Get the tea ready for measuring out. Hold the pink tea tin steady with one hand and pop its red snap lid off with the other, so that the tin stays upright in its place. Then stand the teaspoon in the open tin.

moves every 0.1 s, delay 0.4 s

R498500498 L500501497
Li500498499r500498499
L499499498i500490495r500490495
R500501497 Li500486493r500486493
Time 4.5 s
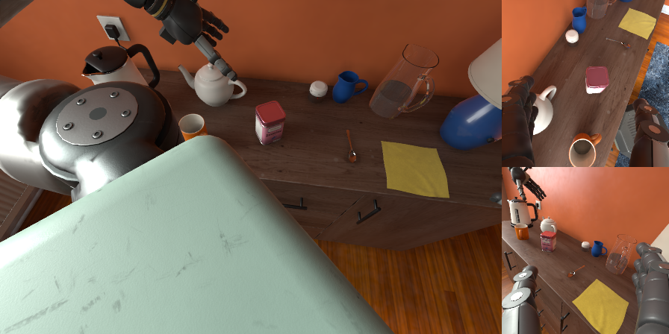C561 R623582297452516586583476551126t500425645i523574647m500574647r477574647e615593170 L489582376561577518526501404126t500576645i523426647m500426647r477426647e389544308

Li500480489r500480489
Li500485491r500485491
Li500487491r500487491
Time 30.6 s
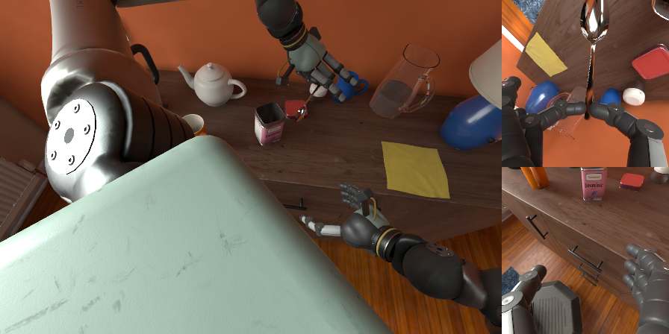C561 R550629300461564566586500551106t500437645i523561647m500561647r477561647e610602182 L550604375561580497450541577002t500514629i523413640m500494630r477411640e432542356

L485492495510510489500e485517486
L484494496511509489500
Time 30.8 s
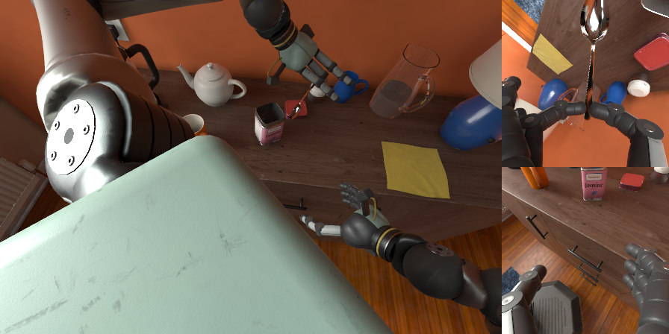C561 R550629300461564566586500551106t500437645i523561647m500561647r477561647e610602182 L547601374567574497460539583002t500514629i523413640m500494630r477411640e425547352

L485495495511508488500
L484497495511508488500
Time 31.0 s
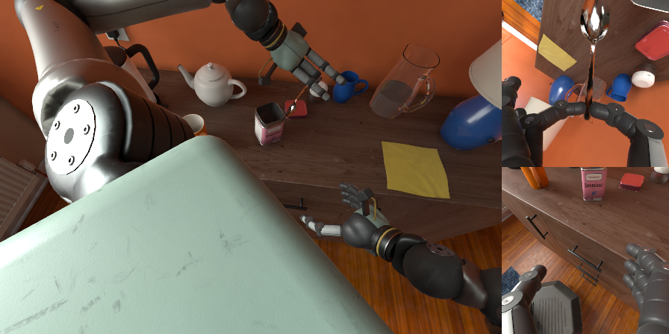C561 R550629300461564566586500551106t500437645i523561647m500561647r477561647e610602182 L544599374573569497469536588002t500514629i523413640m500494630r477411640e419551348

L485496495511508488500
L485498495512507488500e493510488
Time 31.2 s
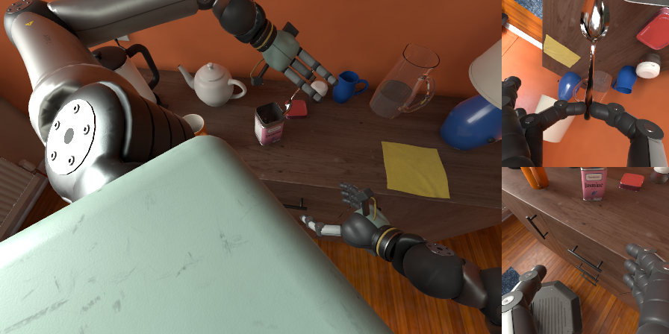C561 R550629300461564566586500551106t500437645i523561647m500561647r477561647e610602182 L541597373578563497479531593002t500514629i523413640m500494630r477411640e414556343

L486499496512506489500e495510490
L486500496511505490500e497507493
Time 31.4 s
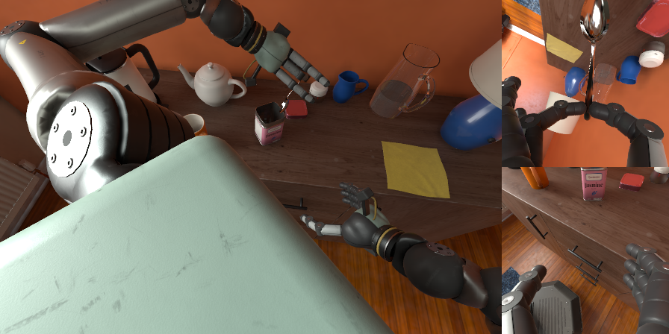C561 R550629300461564566586500551106t500437645i523561647m500561647r477561647e610602182 L538596373583556497487525596002t500514629i523413640m500494630r477411640e409561337

L485502496509504492500e498504495
L486503496505503495500t500496497m500504498
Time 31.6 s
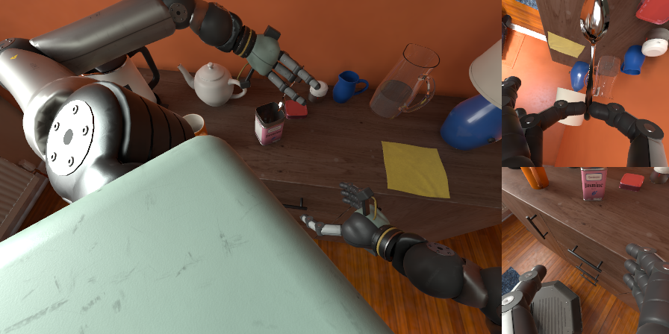C561 R550629300461564566586500551106t500437645i523561647m500561647r477561647e610602182 L535595373587549496495517598002t500514629i523413640m500494630r477411640e405565332

L489503496
L494501496
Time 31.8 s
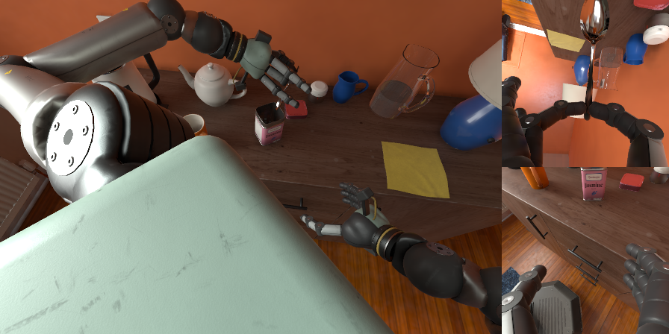C561 R550629300461564566586500551106t500437645i523561647m500561647r477561647e610602182 L532594372591541496500508600002t500514629i523413640m500494630r477411640e402569326

L498500497
Lt500495497i500501501m500506497r500496497
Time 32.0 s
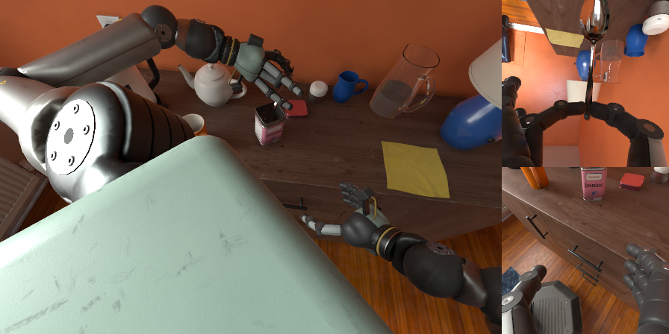C561 R550629300461564566586500551106t500437645i523561647m500561647r477561647e610602183 L529594372593536496503501600002t500514629i523413640m500494630r477411640e400571322

Li500503502m500507496r500497498
L499501498500500499500i500504503r500498499
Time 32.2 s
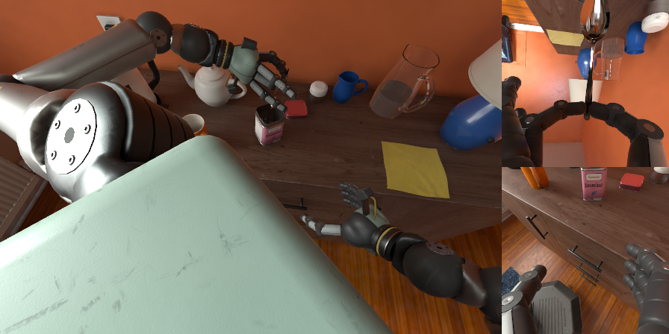C561 R550629300461564566586500551106t500437645i523561647m500561647r477561647e611602183 L527595372594534496505500600002t500513629i523413640m500493631r477411640e399571320

L499510498500500498500i500505503m500508496r500499499
L499521498500500496500i500506503m500508495
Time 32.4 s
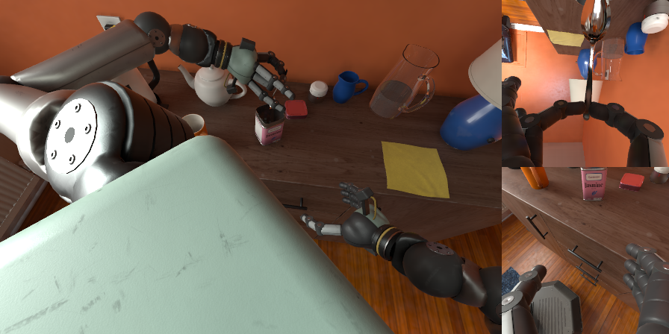C561 R550629300461564566586500551106t500437645i523561647m500561647r477561647e610602183 L526595371594535496505500600002t500513628i523413640m500493631r477411640e398571319

L498531498500500496500e508502513
L497536498i500504502r500503502e510504515
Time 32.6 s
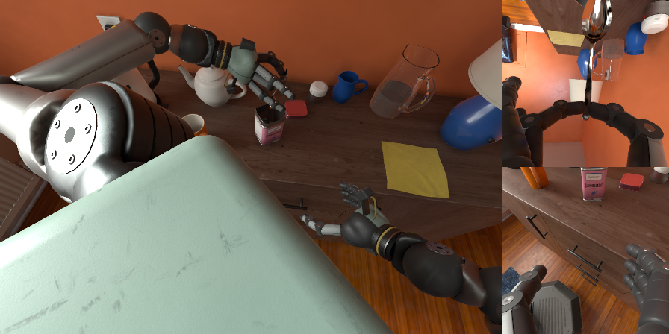C561 R550629300461564566586500551106t500437645i523561647m500561647r477561647e610602183 L526595371594535496505500600002t500512628i523414641m500493631r477412640e398571319

L497536498500500499500t500497499m500509494r500505503e511503517
L497533497e511502518
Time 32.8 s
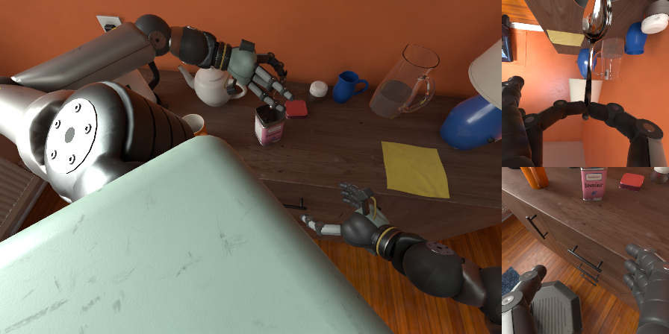C561 R550629300461564566586500551106t500437645i523561647m500561647r477561647e610602183 L526597372594533496505500600001t500512628i523417642m500493632r477411640e398572319

L497529497e511502518
L498525497
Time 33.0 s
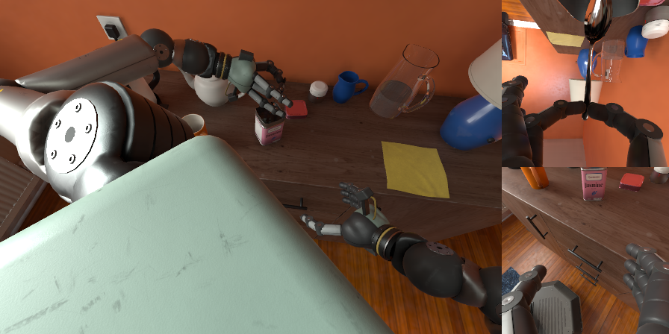C561 R550629300461564566586500551106t500437645i523561647m500561647r477561647e610602183 L526603372595530495505500600001t500512627i523420644m500493632r477411640e398573318

L498520497t500498500r500502501
L499516497
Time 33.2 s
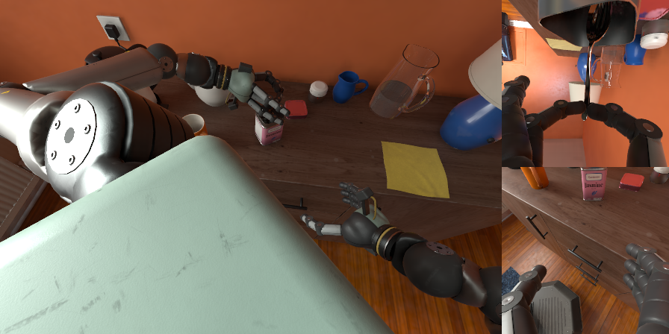C561 R550629300461564566586500551106t500437645i523561647m500561647r477561647e610602183 L525611372595530495505500600000t500511626i523422645m500493632r477413641e399574318

L499511497
L499508497t500499500m500507495
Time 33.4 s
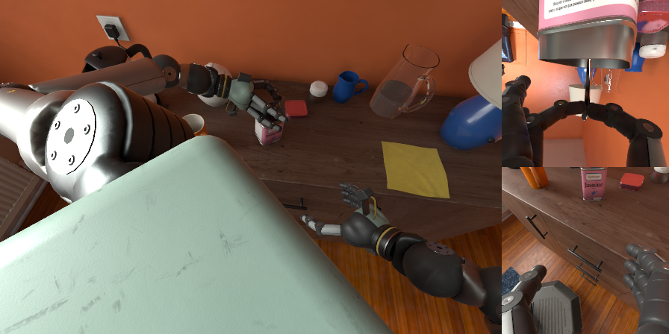C561 R550629300461564566586500551106t500437645i523561647m500561647r477561647e610602183 L525617372595529495505500600000t500511626i523422645m500493632r477415642e399574319

Lm500502499
L500501497t500501500m500499500r500499500
